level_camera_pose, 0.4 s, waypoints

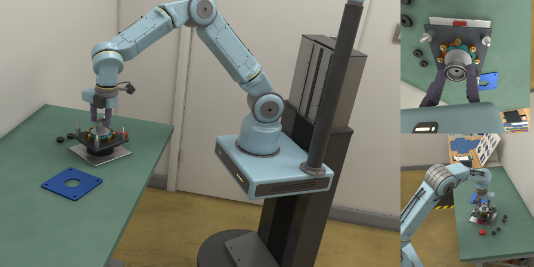R -221 581 1212, 0 100 1, 89 0 -45, 40. Base. Camera 692, 5 44 90, 99 -11 0
R445645553500600501589500455040 B500500500

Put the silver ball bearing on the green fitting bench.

R445643553500600501589500455036
